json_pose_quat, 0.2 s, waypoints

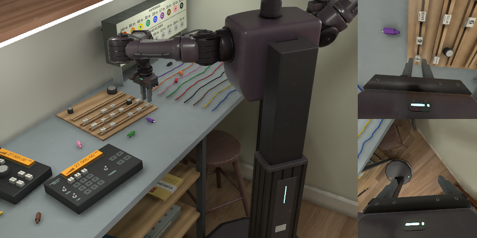R 326 -394 329, 0 0 -100, 0 -100 0, 110. L 461 356 59, 0 0 -100, 85 53 0, 23. Base. Camera -1244 736 1038, 81 -25 -53, -31 -95 -3
{"right": {"position": [0.326, -0.394, 0.329], "rotation": [0.001, -1.000, 0.000, 0.002], "gripper": 0.110}, "left": {"position": [0.461, 0.356, 0.059], "rotation": [0.001, -0.485, -0.875, -0.002], "gripper": 0.023}, "base": [0.000, 0.000, 0.000]}

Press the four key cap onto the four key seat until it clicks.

{"left": {"position": [0.462, 0.357, 0.054], "rotation": [0.001, -0.487, -0.874, -0.002]}}
